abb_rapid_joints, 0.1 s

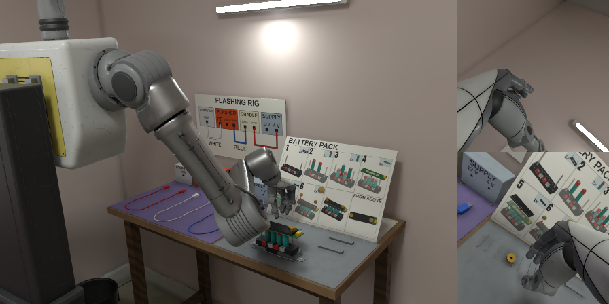R joints 11 30 -30 102 5 -70 47, 597 -285 73, -1 -1 -100, 99 -14 -1, 29, tips 15 28 134, 26 73 136, 7 73 135, -11 43 71. L joints -4 47 2 141 -28 -38 145, 514 351 608, 81 -56 17, -47 -80 -36, 104, tips 9 10 133, 25 -112 135, 7 -113 135, -11 -113 131. Torso joints 889. Base. Camera -581 -920 662, 79 56 -27, 56 -82 -6
T_ROB_R: MoveAbsJ [11.4,29.6,-29.9,101.6,4.9,-69.6,46.9], vmax, fine, tool0;
T_ROB_R: g_MoveTo 28.9;
T_ROB_R: Set_thumb [14.9,28.2,134.3];
T_ROB_R: Set_index [25.5,73.5,135.6];
T_ROB_R: Set_middle [7.0,73.0,135.1];
T_ROB_R: Set_ring [-10.8,43.1,71.0];
T_ROB_L: MoveAbsJ [-4.0,46.7,2.0,141.1,-27.9,-37.8,145.5], vmax, fine, tool0;
T_ROB_L: g_MoveTo 103.7;
T_ROB_L: Set_thumb [8.8,9.9,133.1];
T_ROB_L: Set_index [24.9,-112.5,134.8];
T_ROB_L: Set_middle [6.5,-112.5,135.3];
T_ROB_L: Set_ring [-11.4,-113.2,131.3];
Set_torso [889.2];
Set_base [0.0,0.0,0.0];

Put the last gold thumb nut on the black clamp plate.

T_ROB_R: MoveAbsJ [14.6,31.0,-33.1,95.8,11.6,-60.1,38.8], vmax, fine, tool0;
T_ROB_R: g_MoveTo 29.4;
T_ROB_R: Set_thumb [14.7,28.3,134.3];
T_ROB_R: Set_index [25.6,73.7,135.7];
T_ROB_R: Set_middle [7.0,73.5,135.0];
T_ROB_R: Set_ring [-11.0,43.0,70.6];
T_ROB_L: MoveAbsJ [-4.1,46.6,2.0,141.2,-27.9,-37.7,145.5], vmax, fine, tool0;
